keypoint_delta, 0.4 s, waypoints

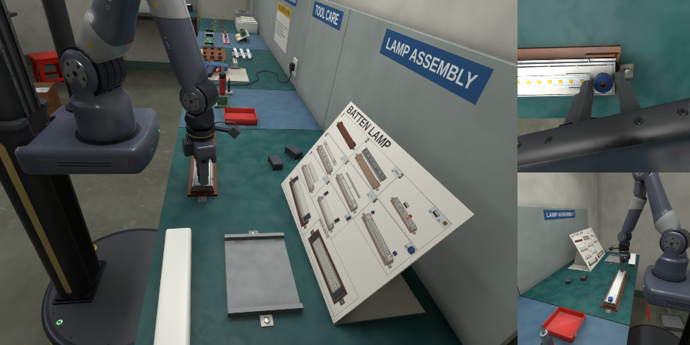R -112 475 650, 1 100 0, 38 0 -92, 32. Base. Camera 527, 5 57 82, 100 -9 0

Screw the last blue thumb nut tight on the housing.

R500500501469500466529499533 B500500500
